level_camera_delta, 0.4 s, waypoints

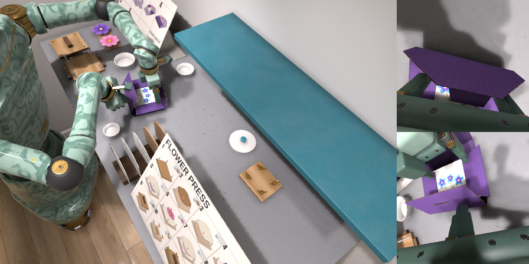R -243 797 671, 29 85 44, 34 34 -88, 0. L -147 839 757, 3 100 2, 37 0 -93, 103. Base. Camera 870, 4 83 55, 100 -5 0

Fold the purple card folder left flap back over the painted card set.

R499500501499500501500 L500498500501500501501 B500500500
